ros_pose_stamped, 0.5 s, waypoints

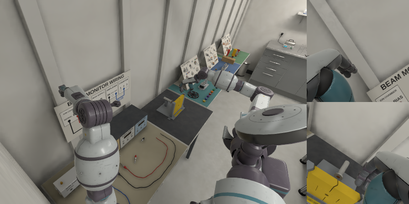R 463 -744 234, -7 1 -100, 98 -18 -7, 52, tips 21 22 153, 30 94 154, 6 94 154. L 767 164 611, 51 -16 -85, -81 25 -53, 119, tips 21 14 152, 30 -130 154, 6 -130 154. Base. Camera 269 527 1113, 28 -72 -64, -90 -43 9
right_pose: {position: {x: 0.4628, y: -0.7444, z: 0.2341}, orientation: {x: -0.768, y: -0.639, z: 0.021, w: 0.027}}
right_gripper: {position: 0.0518}
right_thumb: {thumb_x: 0.0209, thumb_y: 0.0222, thumb_z: 0.1530}
right_index: {index_x: 0.0299, index_y: 0.0944, index_z: 0.1545}
right_middle: {middle_x: 0.0060, middle_y: 0.0944, middle_z: 0.1542}
left_pose: {position: {x: 0.7671, y: 0.1641, z: 0.6105}, orientation: {x: -0.571, y: 0.773, z: -0.225, w: 0.162}}
left_gripper: {position: 0.1190}
left_thumb: {thumb_x: 0.0214, thumb_y: 0.0135, thumb_z: 0.1519}
left_index: {index_x: 0.0299, index_y: -0.1296, index_z: 0.1536}
left_middle: {middle_x: 0.0058, middle_y: -0.1301, middle_z: 0.1545}
base: {forward: 0.0000, left: 0.0000, turn_left: 0.000}

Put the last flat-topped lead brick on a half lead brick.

right_pose: {position: {x: 0.3788, y: -0.7640, z: 0.2760}, orientation: {x: -0.769, y: -0.640, z: 0.002, w: 0.000}}
right_gripper: {position: 0.0521}
right_thumb: {thumb_x: 0.0210, thumb_y: 0.0221, thumb_z: 0.1527}
right_index: {index_x: 0.0299, index_y: 0.0951, index_z: 0.1546}
right_middle: {middle_x: 0.0061, middle_y: 0.0947, middle_z: 0.1541}
left_pose: {position: {x: 0.7651, y: 0.1641, z: 0.6094}, orientation: {x: -0.572, y: 0.773, z: -0.223, w: 0.162}}
left_thumb: {thumb_x: 0.0213, thumb_y: 0.0135, thumb_z: 0.1519}
left_index: {index_x: 0.0300, index_y: -0.1296, index_z: 0.1536}
base: {forward: 0.0001, left: -0.0004, turn_left: 0.000}
